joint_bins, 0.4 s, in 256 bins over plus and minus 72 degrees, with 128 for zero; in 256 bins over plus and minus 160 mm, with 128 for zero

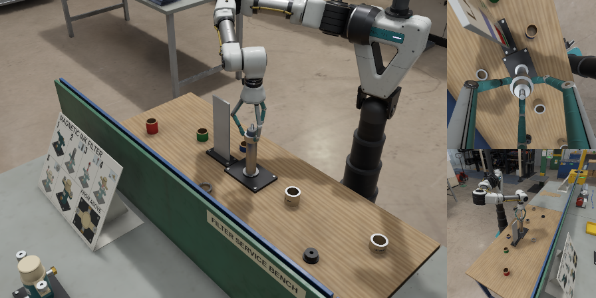R joints 111 70 -120 116 -88 78 109, 401 -293 1013, 0 0 -100, -44 90 0, 46, tips 0 -29 198, 26 15 199, -25 16 199. Torso joints 451. Base. Camera 1524 459 1968, -63 -49 -60, -61 79 -1

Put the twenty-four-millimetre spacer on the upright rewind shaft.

120 125 124 124 123 119 129 45 128 130 127 124 127 126 129 126 127 128 128 128 128
